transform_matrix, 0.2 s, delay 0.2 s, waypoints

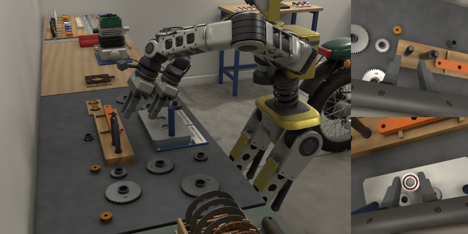R 467 5 82, 50 2 -86, 2 -100 -1, 33. L 579 156 162, 50 1 -86, 2 -100 0, 32. Base. Camera 710 1248 648, -23 -88 -42, -97 26 -1
right matrix: 0.864 0.023 0.503 0.467 0.015 -1.000 0.019 0.005 0.503 -0.009 -0.864 0.082; gripper: 0.033
left matrix: 0.865 0.018 0.502 0.579 0.016 -1.000 0.009 0.156 0.502 0.000 -0.865 0.162; gripper: 0.032
base: 0.000 0.000 0.000

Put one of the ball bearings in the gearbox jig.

right matrix: 0.867 0.024 0.499 0.425 0.021 -1.000 0.012 0.032 0.499 0.000 -0.867 0.071; gripper: 0.001
left matrix: 0.865 0.023 0.501 0.579 0.018 -1.000 0.016 0.156 0.502 -0.005 -0.865 0.162
base: -0.001 0.000 0.000
